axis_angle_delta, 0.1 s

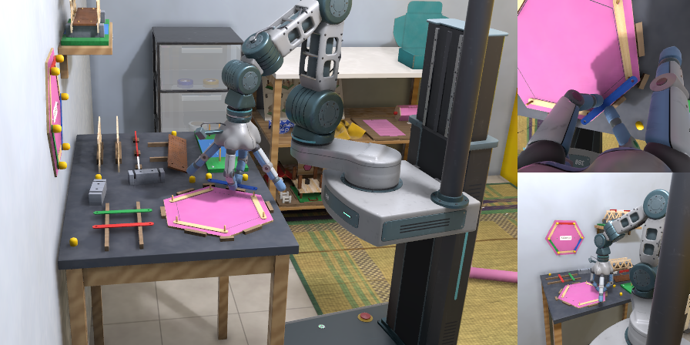R 413 -61 820, 2 -1 -100, -62 -79 0, 9, tips 0 -14 157, 116 0 145, 0 14 158, -116 0 145. Camera 903 1321 1442, -34 -86 -38, -93 35 4

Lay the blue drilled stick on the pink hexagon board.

position: -0.1 -0.1 -0.2; gripper: 0.0; thumb: 0.0 0.4 -0.2; index: 0.1 0.0 0.0; middle: 0.0 -0.5 -0.2; ring: -0.1 0.0 0.0
